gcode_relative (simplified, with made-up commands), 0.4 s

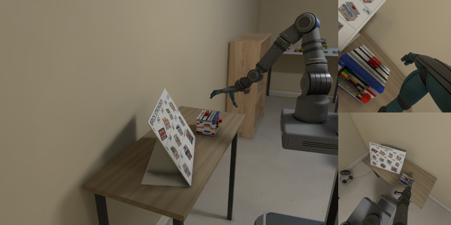R 462 -110 147, 24 -2 -97, 97 -8 24, 81, tips 13 -30 90, 18 110 90, 4 110 91. Base. Camera 278 1307 654, 30 -88 -37, -95 -31 -3

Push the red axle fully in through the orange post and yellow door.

M100 (thumb) -0.1 -0.9 -0.7
